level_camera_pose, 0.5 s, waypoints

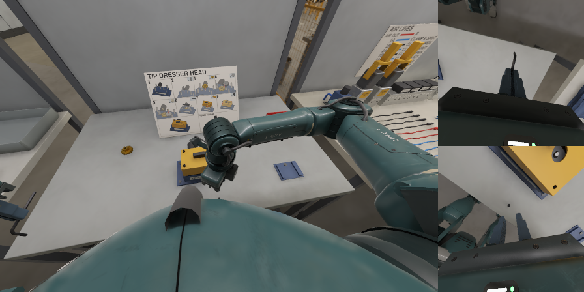R 1 421 204, -1 100 1, 45 0 89, 23. L -459 352 94, 0 100 0, -98 0 -18, 4. Base. Head -10 50. Camera 1400, 0 77 64, 100 0 0
R500605301499600501545500589023 L385588273500600500402500482004 B500500500 E500500

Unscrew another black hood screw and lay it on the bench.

R500603339499600500574500567023 L385588274500600500402500482000
